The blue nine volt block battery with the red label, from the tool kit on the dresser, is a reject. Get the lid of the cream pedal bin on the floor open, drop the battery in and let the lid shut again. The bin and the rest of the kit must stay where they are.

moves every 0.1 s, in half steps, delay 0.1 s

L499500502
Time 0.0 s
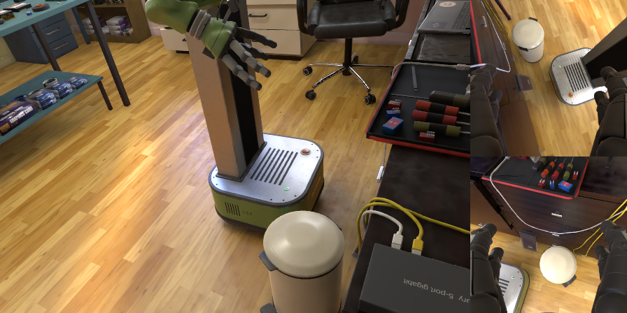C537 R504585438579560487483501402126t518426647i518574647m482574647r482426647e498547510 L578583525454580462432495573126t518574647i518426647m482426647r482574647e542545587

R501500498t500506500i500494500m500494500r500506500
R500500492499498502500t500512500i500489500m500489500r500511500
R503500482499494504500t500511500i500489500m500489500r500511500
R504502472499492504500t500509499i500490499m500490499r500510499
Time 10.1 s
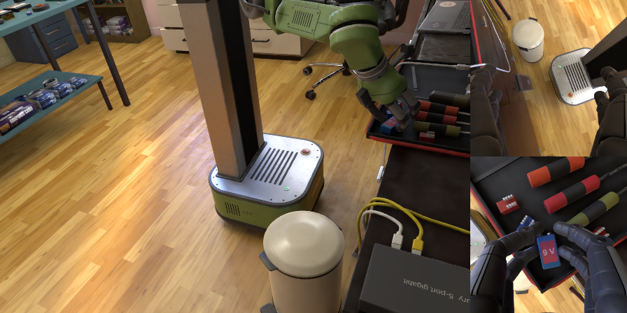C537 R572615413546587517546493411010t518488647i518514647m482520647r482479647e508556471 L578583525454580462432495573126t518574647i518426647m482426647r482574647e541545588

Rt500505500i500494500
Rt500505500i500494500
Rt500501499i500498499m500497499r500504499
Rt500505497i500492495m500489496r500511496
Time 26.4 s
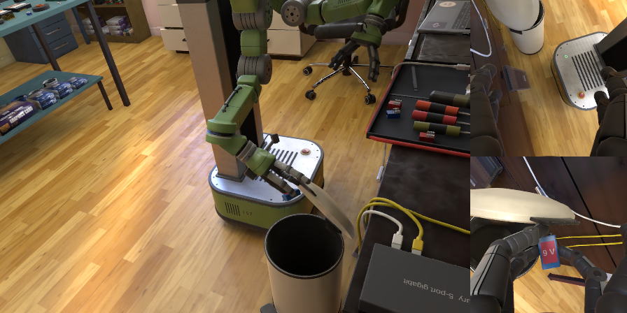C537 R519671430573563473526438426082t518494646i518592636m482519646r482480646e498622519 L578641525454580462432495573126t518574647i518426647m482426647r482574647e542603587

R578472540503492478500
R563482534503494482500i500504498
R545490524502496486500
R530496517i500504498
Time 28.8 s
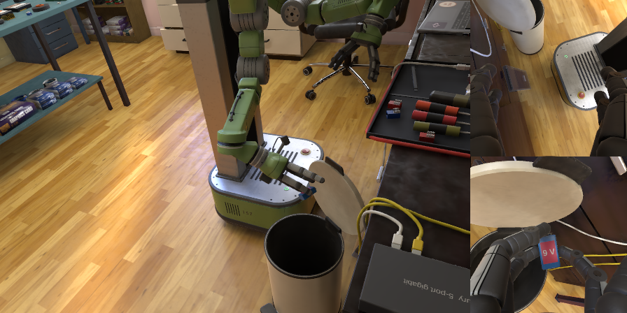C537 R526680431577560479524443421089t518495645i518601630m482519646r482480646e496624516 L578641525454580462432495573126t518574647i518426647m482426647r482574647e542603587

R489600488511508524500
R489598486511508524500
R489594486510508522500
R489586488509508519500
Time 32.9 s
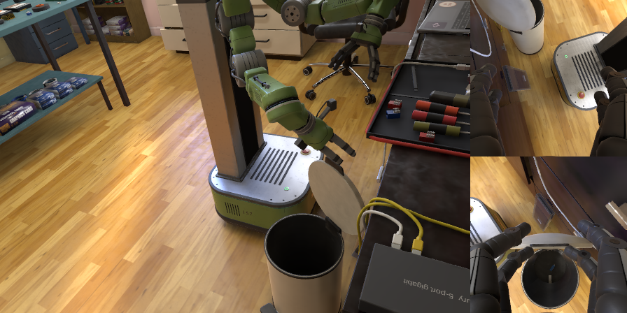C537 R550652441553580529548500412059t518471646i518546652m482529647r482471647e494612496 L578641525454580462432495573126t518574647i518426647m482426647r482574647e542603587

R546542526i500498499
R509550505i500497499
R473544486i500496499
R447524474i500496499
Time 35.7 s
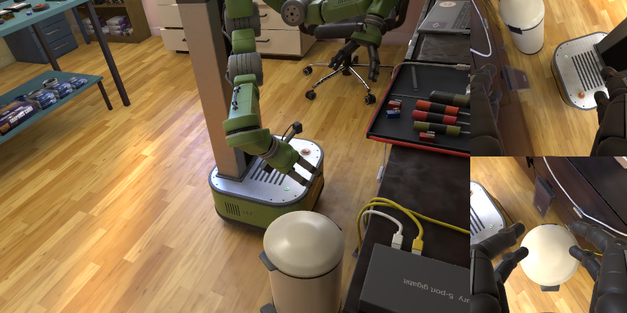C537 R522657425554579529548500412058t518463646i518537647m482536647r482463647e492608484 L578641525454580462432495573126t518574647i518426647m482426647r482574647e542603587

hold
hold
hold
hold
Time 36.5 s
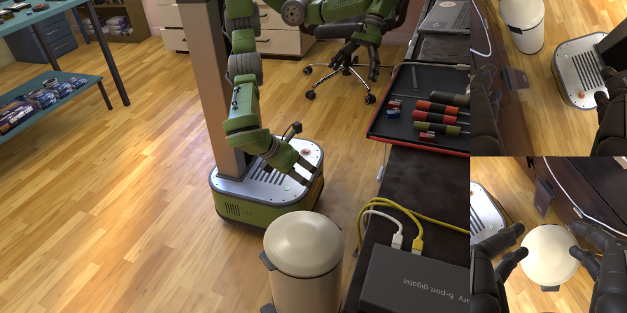C537 R522657426554579530548500412058t518463646i518537647m482536647r482463647e491608484 L578641525454580462432495573126t518574647i518426647m482426647r482574647e542603587

done
